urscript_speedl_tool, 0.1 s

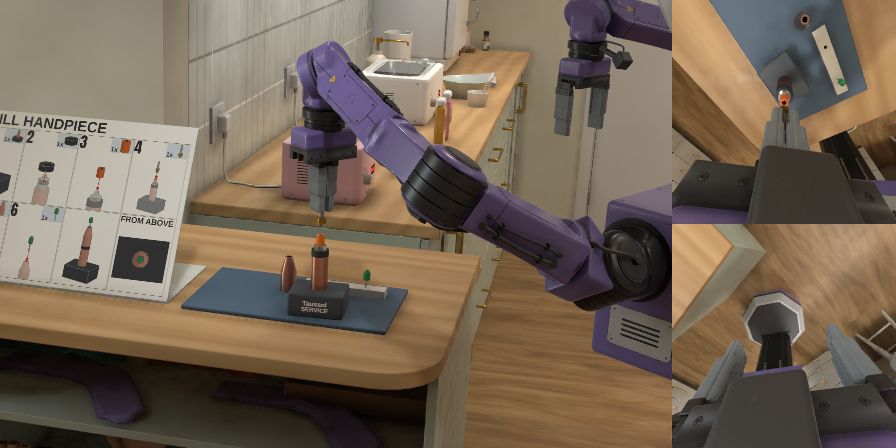R 459 410 2007, 0 100 0, 72 0 69, 94. L -4 487 1693, 0 100 0, 81 0 58, 6. Base. Camera 676, 1 29 96, 100 -4 0

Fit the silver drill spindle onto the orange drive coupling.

speedl(in_tool([0.000, 0.000, 0.000, 0.00, 0.00, 0.00]), a=5) # right
rq_move(0) # right
speedl(in_tool([0.001, -0.001, 0.016, 0.00, 0.00, 0.00]), a=5) # left
rq_move(255) # left
set_base([0.000, 0.000, 0.00])
